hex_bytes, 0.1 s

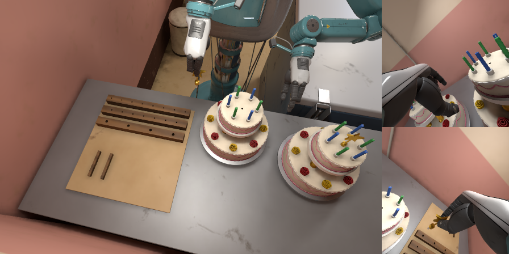R 14 483 418, -2 100 -5, -29 -5 -96, 0, tips 15 37 124, 17 52 126, 7 45 63. L 300 607 399, -13 88 -45, 6 46 88, 38, tips 15 -11 124, 15 -83 126, 6 -44 74. Base. Camera 842, 0 89 45, 100 0 0

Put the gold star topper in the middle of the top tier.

9357E47DA800800800FFD8008008008008008008008008008008008008008008009AC800800800800800800800800800800800800
